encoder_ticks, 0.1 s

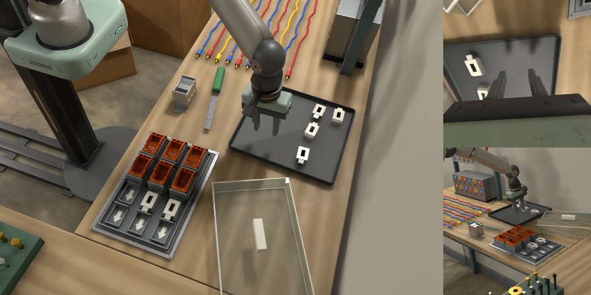R joints -6 54 -24 75 26 49 70, 690 -95 69, 12 -1 -99, -99 8 -12, 40. Torso joints 574. Base. Camera 774 -690 814, -19 54 -82, 94 35 2
1985,2666,1776,2907,2346,2602,2842,40,574,0,0,2048

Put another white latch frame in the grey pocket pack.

1945,2716,1772,2814,2349,2625,2917,40,574,0,0,2048
